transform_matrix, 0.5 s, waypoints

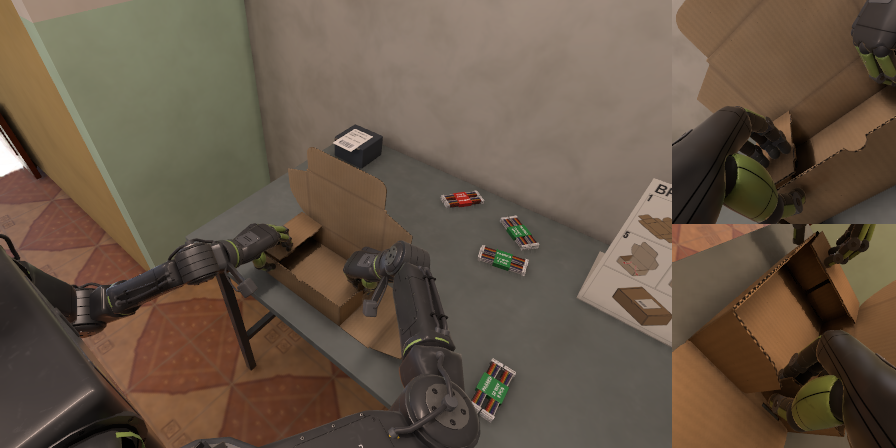R 575 -61 31, 26 2 -96, -9 100 -1, 0, tips 16 40 124, 20 55 126, 5 51 125, -12 47 121, -28 50 109. L 485 120 80, 44 4 -90, -90 -1 -44, 41, tips 15 -21 124, 21 -75 125, 4 -78 125, -12 -73 122, -28 -75 109. Base. Camera 118 -364 759, 55 47 -70, 65 -76 0
right matrix: -0.961 -0.086 0.264 0.575 -0.085 0.996 0.016 -0.061 -0.265 -0.007 -0.964 0.031; gripper: 0.000; thumb: 0.016 0.040 0.124; index: 0.020 0.055 0.126; middle: 0.005 0.051 0.125; ring: -0.012 0.047 0.121; little: -0.028 0.050 0.109
left matrix: 0.022 -0.899 0.437 0.485 -0.999 -0.008 0.035 0.120 -0.028 -0.437 -0.899 0.080; gripper: 0.041; thumb: 0.015 -0.021 0.124; index: 0.021 -0.075 0.125; middle: 0.004 -0.078 0.125; ring: -0.012 -0.073 0.122; little: -0.028 -0.075 0.109
base: 0.000 0.000 0.000

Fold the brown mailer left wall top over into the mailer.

right matrix: -0.967 -0.045 0.250 0.574 -0.045 0.999 0.004 -0.058 -0.250 -0.008 -0.968 0.021; thumb: 0.021 0.080 0.100; index: 0.019 0.030 0.111; middle: 0.005 0.040 0.119; ring: -0.012 0.044 0.119; little: -0.028 0.049 0.109
left matrix: 0.222 -0.886 0.408 0.485 -0.974 -0.178 0.143 0.128 -0.054 -0.429 -0.902 0.079; gripper: 0.039; thumb: 0.015 -0.021 0.125; index: 0.021 -0.074 0.125; middle: 0.004 -0.074 0.125; ring: -0.012 -0.069 0.122; little: -0.028 -0.071 0.109
base: 0.000 0.000 -0.001
